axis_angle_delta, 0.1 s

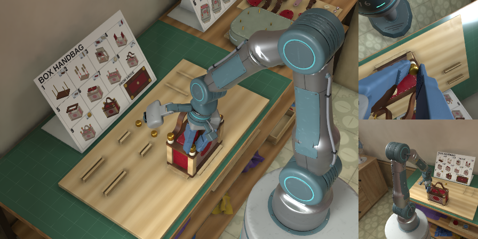R 379 85 166, 10 17 -98, 53 82 20, 20. Camera -260 774 1404, 45 -46 -76, -71 -70 0

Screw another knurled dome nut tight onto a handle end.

position: 0.4 -0.3 -0.1; rotation: -0.01 -0.02 -1.00 24.2; gripper: 0.0
